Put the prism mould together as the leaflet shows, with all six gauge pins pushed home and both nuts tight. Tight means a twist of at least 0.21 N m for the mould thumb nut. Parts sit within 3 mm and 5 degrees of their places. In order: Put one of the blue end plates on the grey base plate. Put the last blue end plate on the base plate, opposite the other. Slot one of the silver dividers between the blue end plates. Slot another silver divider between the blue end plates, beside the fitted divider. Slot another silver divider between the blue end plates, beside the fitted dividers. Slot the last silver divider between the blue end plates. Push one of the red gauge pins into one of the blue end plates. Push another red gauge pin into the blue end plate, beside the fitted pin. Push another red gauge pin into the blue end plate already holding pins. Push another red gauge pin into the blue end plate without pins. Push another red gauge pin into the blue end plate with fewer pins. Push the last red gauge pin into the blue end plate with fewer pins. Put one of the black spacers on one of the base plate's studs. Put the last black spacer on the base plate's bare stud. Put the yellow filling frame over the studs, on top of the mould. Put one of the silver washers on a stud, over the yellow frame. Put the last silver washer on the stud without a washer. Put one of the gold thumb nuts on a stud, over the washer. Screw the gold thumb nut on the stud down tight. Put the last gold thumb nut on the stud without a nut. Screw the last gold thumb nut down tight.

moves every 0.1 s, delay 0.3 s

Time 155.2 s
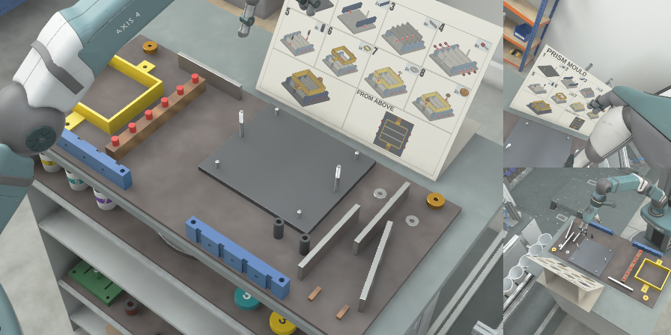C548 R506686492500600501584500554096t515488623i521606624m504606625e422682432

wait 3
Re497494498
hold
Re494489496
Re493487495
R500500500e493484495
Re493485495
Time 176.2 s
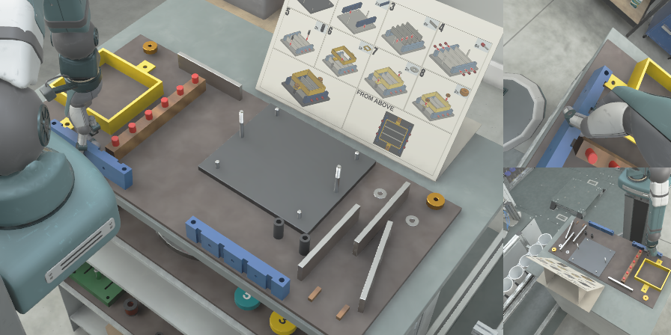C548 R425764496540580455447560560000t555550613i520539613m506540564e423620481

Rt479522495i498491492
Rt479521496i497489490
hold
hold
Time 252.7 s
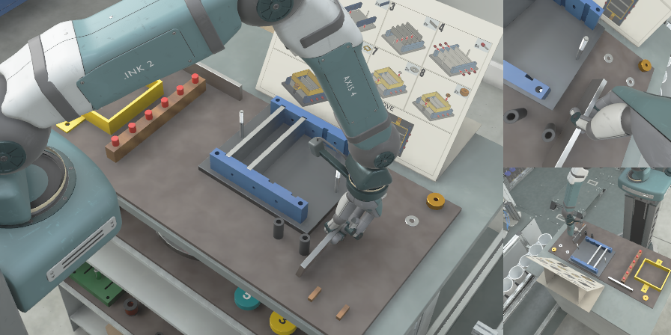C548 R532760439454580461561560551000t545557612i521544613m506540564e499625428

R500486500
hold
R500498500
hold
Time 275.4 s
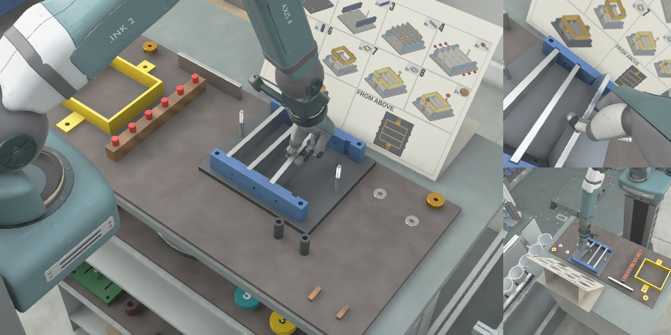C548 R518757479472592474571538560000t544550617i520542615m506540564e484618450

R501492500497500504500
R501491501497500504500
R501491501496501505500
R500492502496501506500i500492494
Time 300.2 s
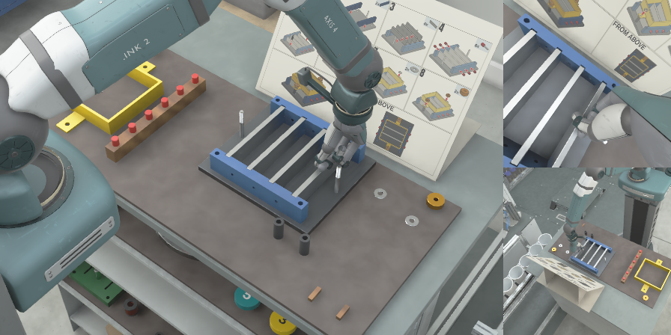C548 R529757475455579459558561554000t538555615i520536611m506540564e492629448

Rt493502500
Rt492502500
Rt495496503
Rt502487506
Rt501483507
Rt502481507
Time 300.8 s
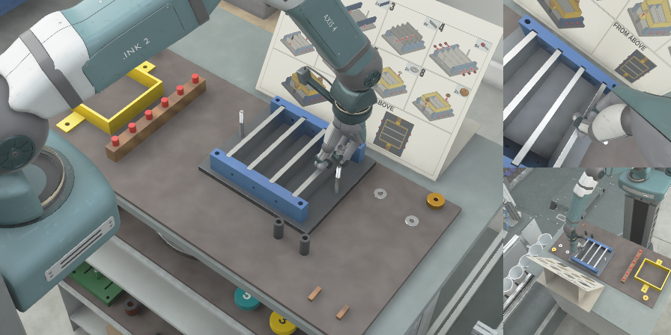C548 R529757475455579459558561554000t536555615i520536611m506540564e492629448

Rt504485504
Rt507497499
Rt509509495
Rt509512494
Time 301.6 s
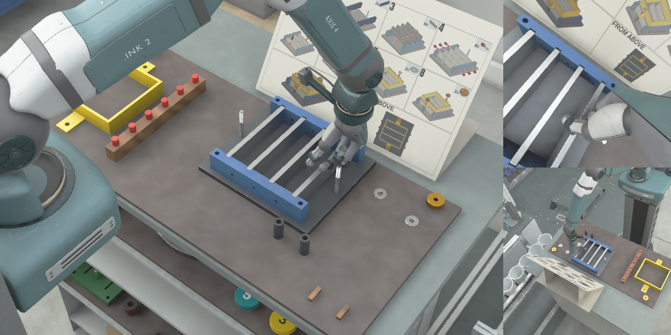C548 R529757475455579459558561554000t550543618i520536611m506540564e492629448

hold
hold
hold
R499500500
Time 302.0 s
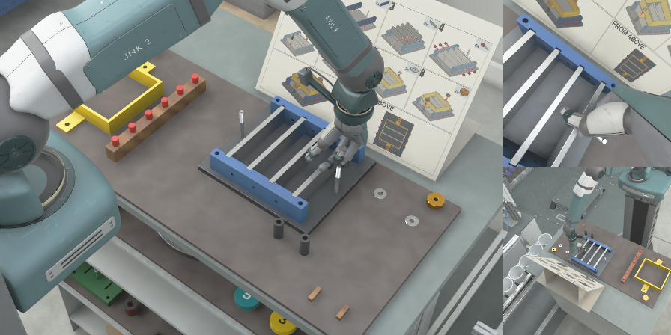C548 R529757475455579459558561554000t558547614i520536611m506540564e492629448

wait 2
R500488500
R500477500
R500474500t495502501
R499480500t492504502
R500489500t492504501
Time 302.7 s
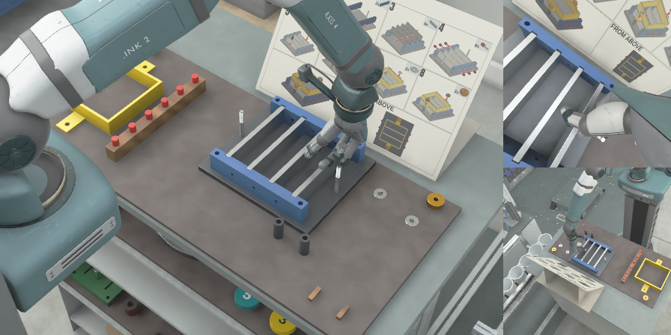C548 R529754475455579459558561554000t559547614i520537611m506540564e491628448

R501496500
hold
R500500500t500502499
hold
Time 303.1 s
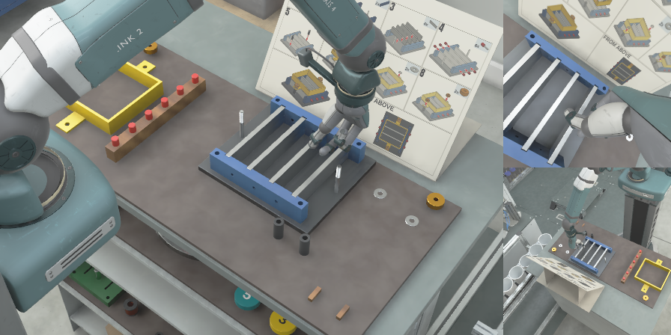C548 R529747475455579459558561554000t551551615i520537611m506540564e489621446

Rt499495503i500508507m500500501
Rt492476510i498530515m500501504
Rt482454511i497549514m501501505
Rt476446505i495556504m501502508
Rt476458499i497539498m500502507
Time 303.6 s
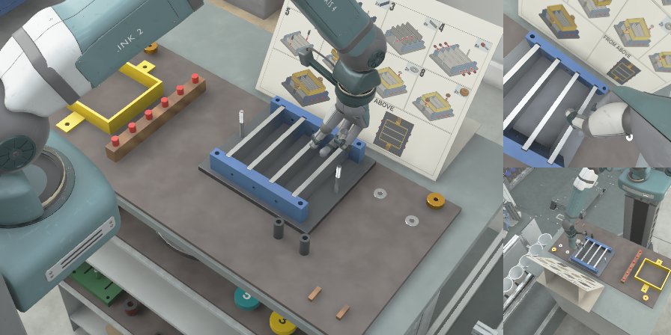C548 R529747475455579459558561554000t549549616i520542616m506540564e489621446

Rt482477496m500502505
Ri500506498
Rt496498499
R500499500
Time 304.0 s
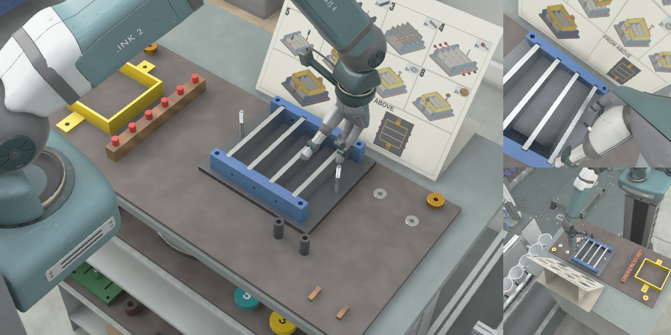C548 R529747475455579459558561554066t522492625i516603625m506542573e489621446

R500494500e500494500
R500487500e500486500
R500480500e500480500
R500479500e500479500
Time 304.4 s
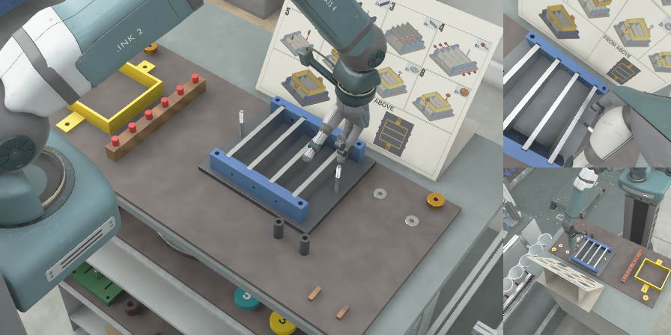C548 R529746475455579459558561554070t516488623i516603625m506543574e489621446

R500482500e500482500
R500490500e500489500
hold
hold
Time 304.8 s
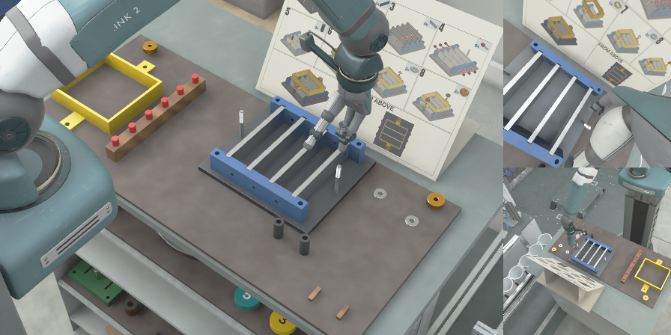C548 R529738475455579459558561554070t516488623i516603625m506543574e489614446

hold
hold
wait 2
R482502503503492496500t500504501i500497501
R463505507506484491500t500517502i500487501
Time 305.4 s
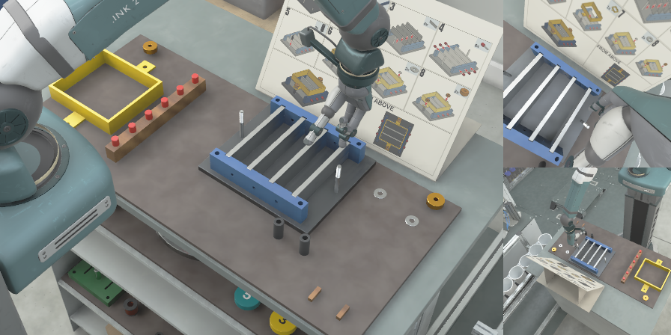C548 R529737475455579459558561554070t516488623i516603625m506543574e489611446

R445506510508476487500
R436507511510471485500t500513500i500490499
R432509511510469484500t499509499i499491499
R431510511511468483500t499510500i499489500
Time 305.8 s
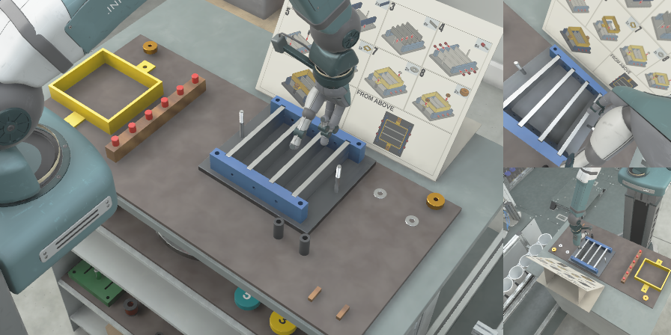C548 R522738476465583458555555562062t516494624i516598626m506543574e485607448

R431510511511467483500t500512500i500487500
R431510511511467483500t500511500i500488500
R432511510511468484500t500509500i500489500
R433511510512468484500t500508500i500495500
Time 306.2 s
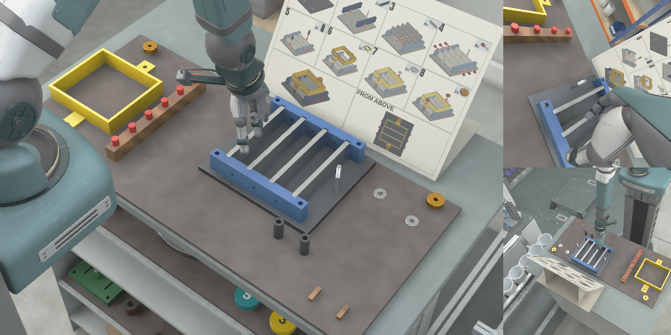C548 R496742481505593463531534589038t515510624i515583625m506543574e471598456

R434512509513467484500t500499500
R435512509513467484500t501507498i501491498m500500498
R438512508514469485500t500503499i500497499m499500500
R441512507514471486500t501510498i501491498m500500498
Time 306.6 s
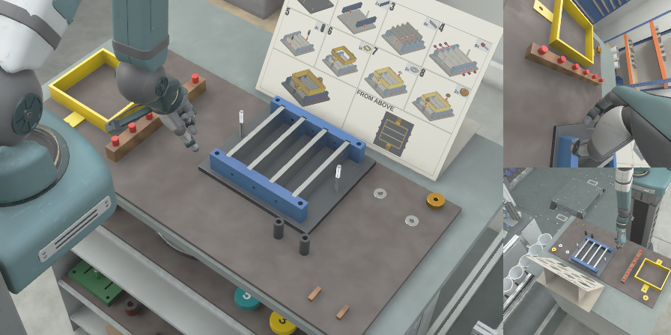C548 R467746487543590494486513598019t515523625i515570625m506543574e458604470

R448512506513474488500t500500501i500503501m500500501
R456510506512478490500t500503500i500497500m500501500
R466508505510483493500t499496501i499505501m500500502
R475506503508488495500m500500501
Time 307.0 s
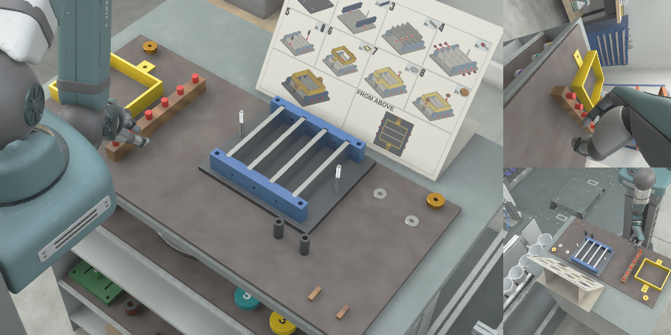C548 R443750492556576533446504584009t516529623i516563624m506543573e440622485

R485504501
R494502500502497499500
hold
R500500500500500500500
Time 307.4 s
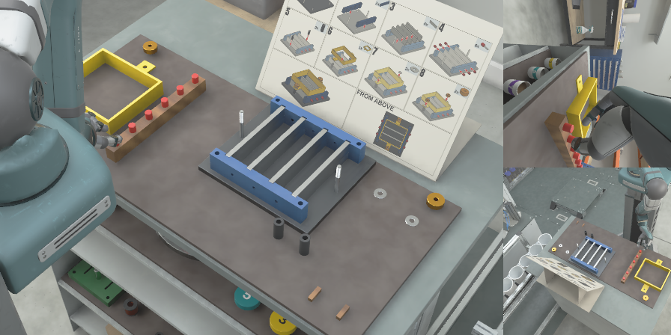C548 R430752495554564554429500571014t515526624i515567625m506543574e425636489

R500501501
R502507503500501501500
R504513505500502500500
R506515505
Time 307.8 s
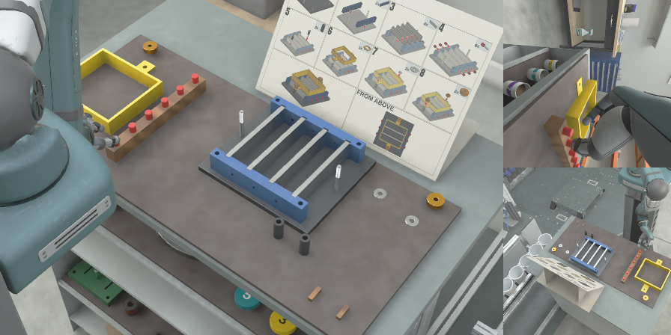C548 R430753495554564555428500570015t515526624i515568625m506543574e424638489

R505513504500502500500
R503508503
hold
hold
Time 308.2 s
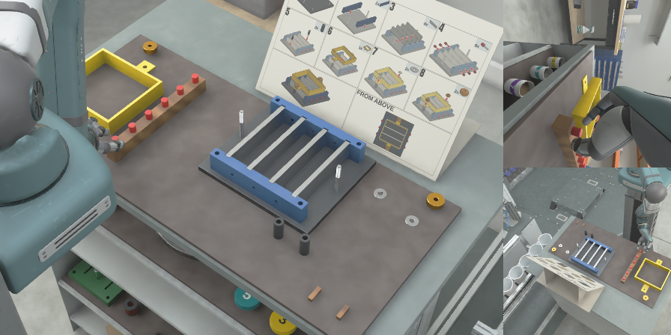C548 R431758496555564554430500571015t515526624i515568625m506543574e425641490

hold
Rt500505500i500496500
hold
Rt500505500i500496500
Rt500504500i500496500
Rt500503500i500496500
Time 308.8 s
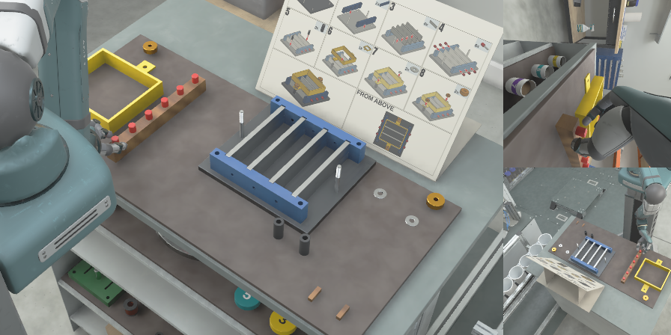C548 R432759497555564553430500572014t515526624i515567625m506543574e426643490

Rt500504500i500496500
Rt500499500i500496500
Ri500496500
Ri500495500
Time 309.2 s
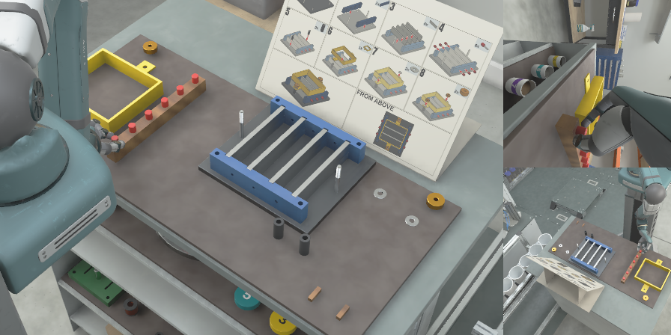C548 R432759497555564553430500572006t515532624i515562625m506543574e426643490

Rt501505499i501497499
Rt501512497i501493497m500500497
Rt501517495i502488495
Rt501516495i502486494m500500497
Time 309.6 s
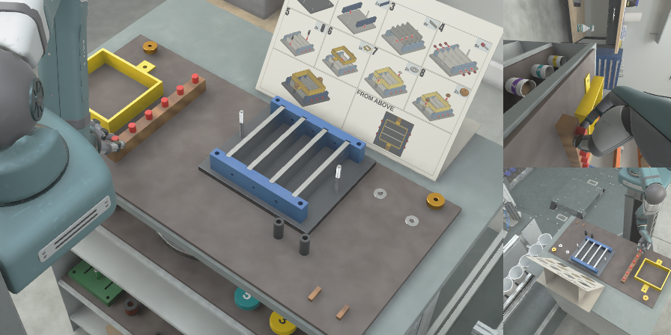C548 R432759497555564554430500572005t515531624i516558626m506543574e426643490

Rm500500497
Rm500500497
Rm500500497
Rm500500497
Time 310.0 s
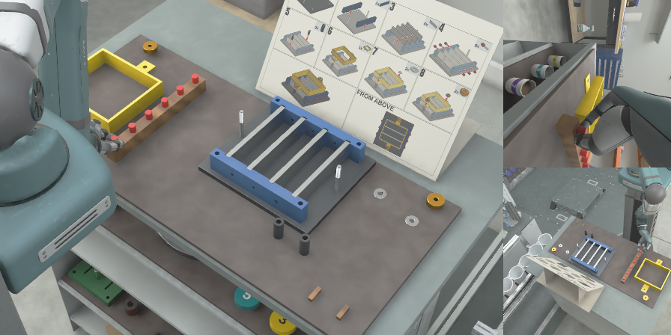C548 R432759497555564553430500572002t515534624i516557625m506544571e426643490

R500493500
R500482499t502515495m500500497
R500477499
R500478500m500500497
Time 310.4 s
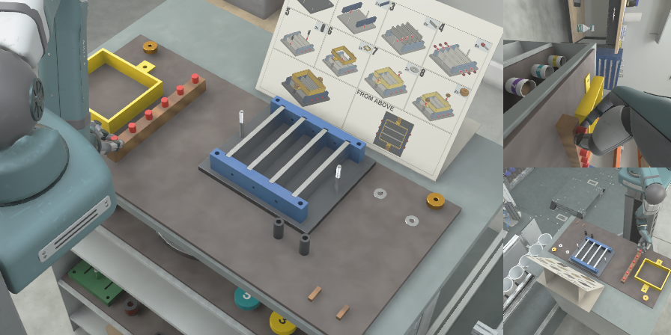C548 R432759497555564553430500572002t515534624i516557625m506544567e426643490

R500484500
hold
Rm500501499
hold
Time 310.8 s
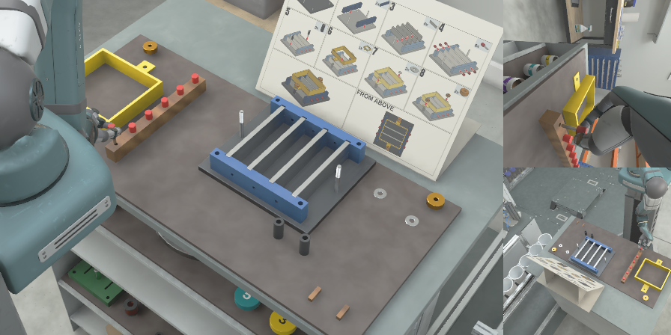C548 R432750497555564554430500572002t515534624i516557625m507544564e426634489

hold
R506499498499507507500
R512499496497515516500
R517500494497521523500
R520500493497526526500
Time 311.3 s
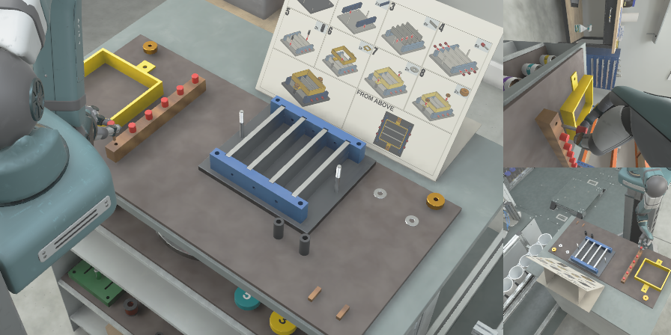C548 R432749497555564554430500572002t515534624i516557625m507545563e426633489

R522500492497528527500
R522500491498529527500
R522500491500530527500
R523501490501531527500
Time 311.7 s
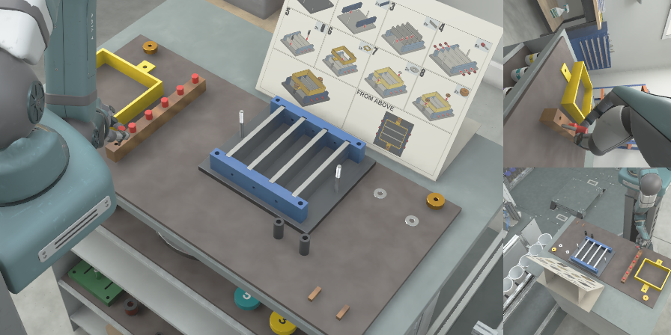C548 R438750494546581536456485589002t515534624i516557625m507545563e434628487

R523502490501531526500
R523502490502531525500
R523502489503532524500
R523502488504532524500
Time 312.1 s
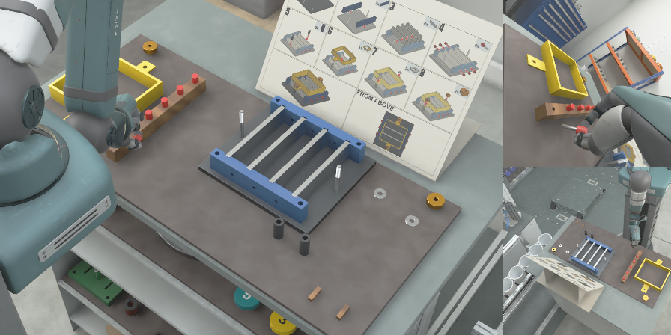C548 R446751489522595521506477597002t515534624i516557625m507545563e446625484

R523502488504533524500
R523502488505533523500
R523503488506533522500
R522504487506533522500
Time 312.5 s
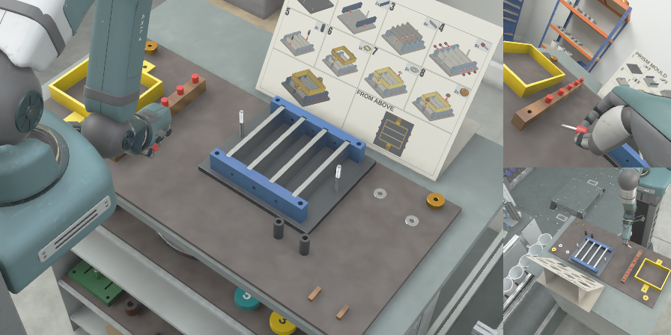C548 R454752485495597522556485581002t515534624i516557625m507545563e457624479

R522504486506534521500
R522503486507534520500
R521503486508534520500
R521504486508534520500
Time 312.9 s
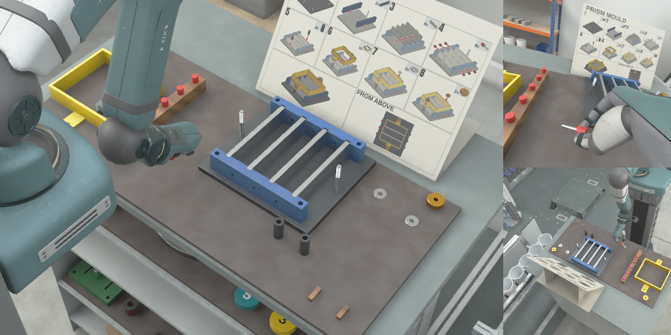C548 R462753481477590537590505544002t515534624i516557625m507545563e468624474

R520504486508534519500
R520504486508534518500
R519503486508534518500
R518504487508532516500
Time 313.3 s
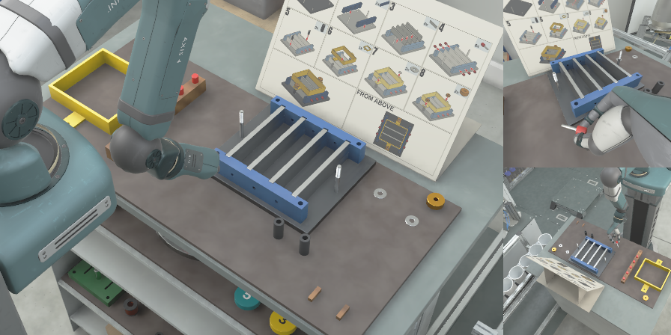C548 R470754476476577560595531498002t515534624i516557625m507545563e476625468

R516506489506527514500
R513509491505522511500
R508513494503514506500
R504517497501506503500
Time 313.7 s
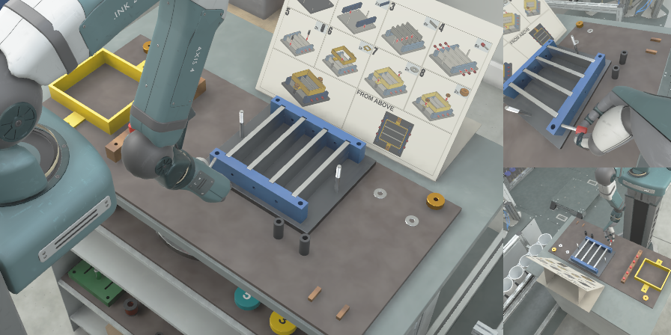C548 R478755471492563577573556462002t515534624i516557625m507545563e481625464

R502512499
hold
hold
hold
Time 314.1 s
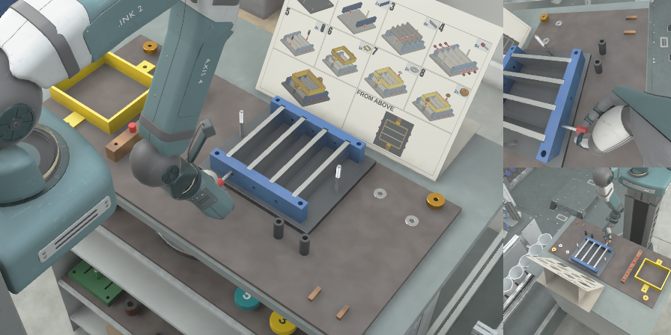C548 R482760469503559581557566450002t515534624i516557625m507545563e484630462

hold
hold
R499500499
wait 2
R501500501
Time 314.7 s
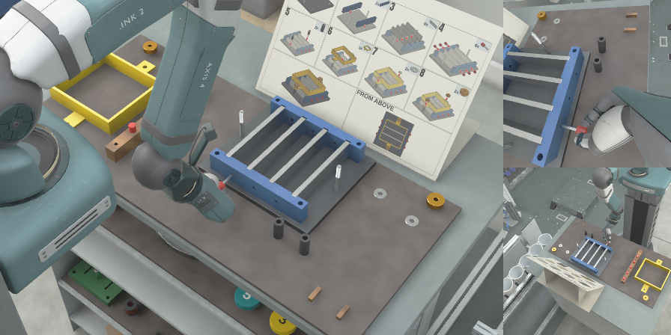C548 R482761469503559581557566450002t515534624i516557625m507545563e485631462

R502500502
R502500503
hold
hold
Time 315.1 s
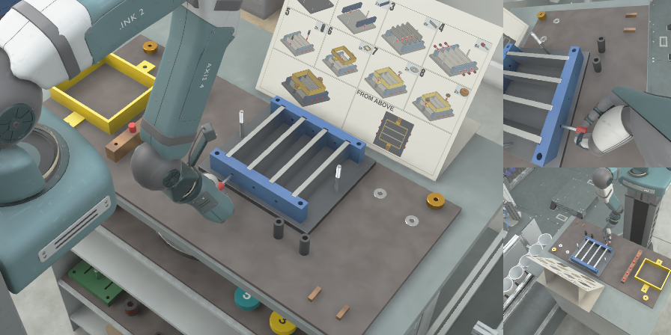C548 R482761469503559581557566450002t515534624i516557625m507545563e485631462

hold
R502500503
R504500506501501500500
R505500507t503515495
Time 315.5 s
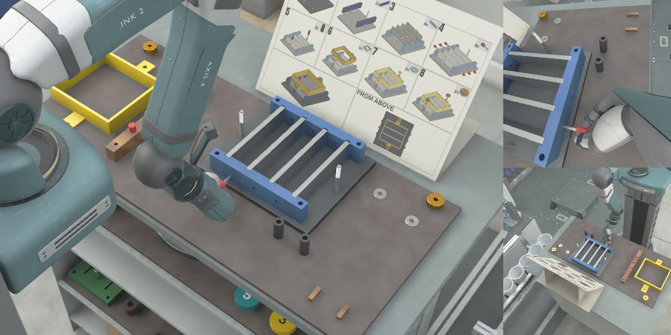C548 R482761470503559581557566450002t515534624i516557625m507545563e484631462

R505500506
R505500506
R505500506
R505500506500500500500
